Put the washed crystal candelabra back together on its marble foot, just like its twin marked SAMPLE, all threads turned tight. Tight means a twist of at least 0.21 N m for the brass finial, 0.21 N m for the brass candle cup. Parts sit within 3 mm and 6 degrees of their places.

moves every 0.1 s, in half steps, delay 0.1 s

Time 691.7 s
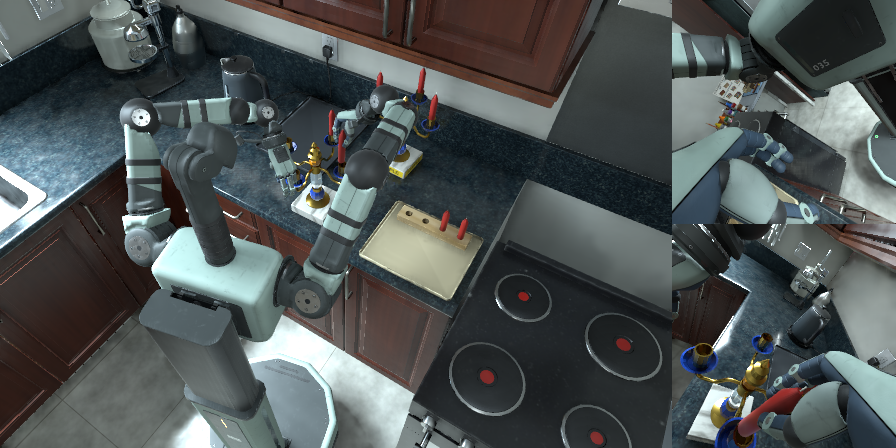C551 R502716497479597484441501581012t513525604i520549605m505551605r491536547e514670420 L462733470500600500454500589044t513489605i520432605m505433605r492466555e385673469

hold
hold
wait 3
R500502496502500499500
R500506496504500498500
R498508496505500497500
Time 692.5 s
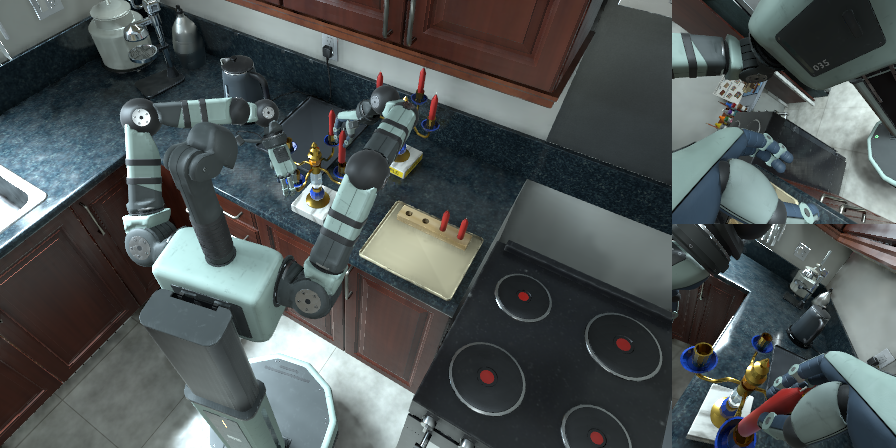C551 R502717497479597484441500581012t513525604i520549605m505551605r491536547e514670420 L462733470500600500454500589044t513489605i520432605m505433605r492466555e385673469

R497508499504500495500
R497510499
R499510498503500496500
R498510496504500498500
R498508496
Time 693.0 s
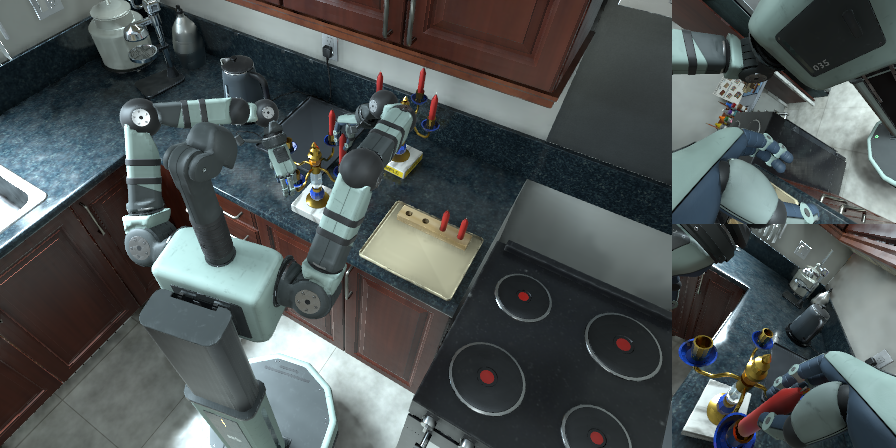C551 R502720497482598487441499581012t513525604i520549605m505551605r491536547e511668420 L462733470500600500454500589044t513489605i520432605m505433605r492466555e385673469

R498508496
R497508499
R497510499
R498510496
R498508496
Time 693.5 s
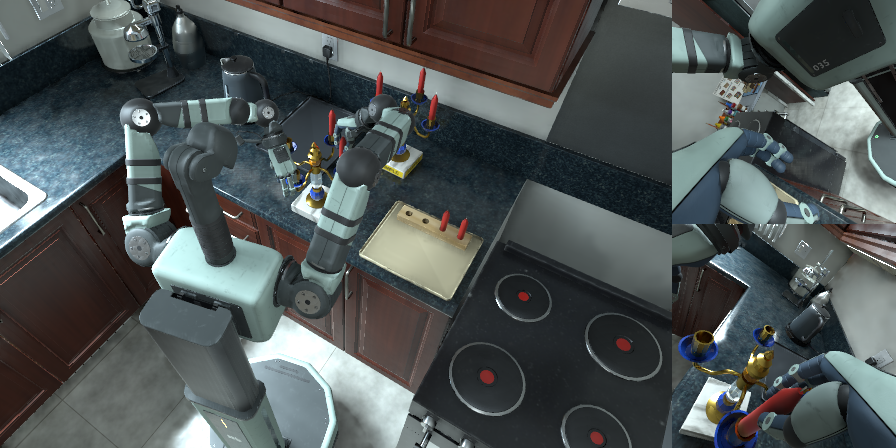C551 R502722497482598489441499581012t513525604i520549605m505551605r491536547e510668420 L462733470500600500454500589044t513489605i520432605m505433605r492466555e385673469

R498508496
R499508498
R499508498
R496508497
R496508497
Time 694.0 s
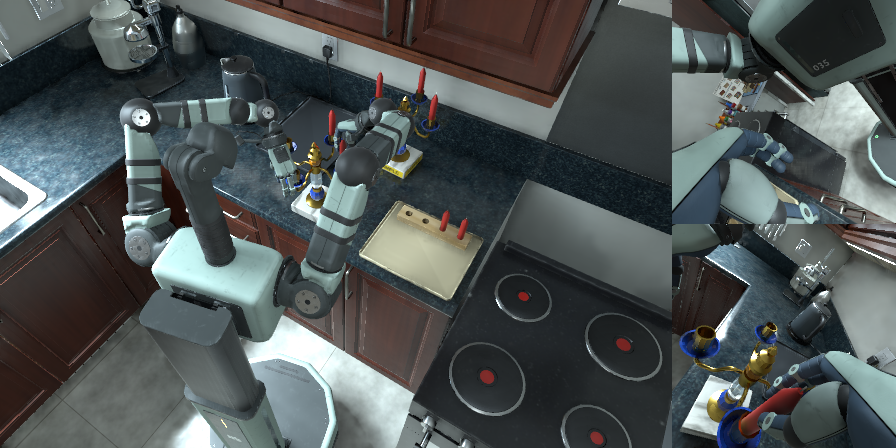C551 R503725497482598489441499581012t513525604i520549605m505551605r491536547e509668421 L462733470500600500454500589044t513489605i520432605m505433605r492466555e385673469

R496508497
R498510496
R499510498
R499498498
hold
